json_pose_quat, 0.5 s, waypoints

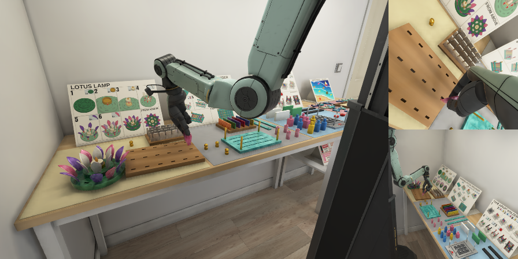R 412 -224 87, -55 26 -79, 42 -73 -53, 0, tips 20 46 148, 22 66 150, 8 52 82, -13 49 72. Base. Camera 209 425 357, 24 -90 -36, -97 -25 -2
{"arm": {"position": [0.412, -0.224, 0.087], "rotation": [0.222, -0.901, -0.292, 0.231], "gripper": 0.000, "thumb": [0.020, 0.046, 0.148], "index": [0.022, 0.066, 0.150], "middle": [0.008, 0.052, 0.082], "ring": [-0.013, 0.049, 0.072]}, "base": [0.000, 0.000, 0.000]}

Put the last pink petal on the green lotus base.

{"arm": {"position": [0.471, -0.127, 0.122], "rotation": [0.120, -0.739, -0.596, 0.291], "thumb": [0.021, 0.055, 0.145], "index": [0.023, 0.057, 0.147], "middle": [0.008, 0.053, 0.076], "ring": [-0.013, 0.050, 0.068]}}
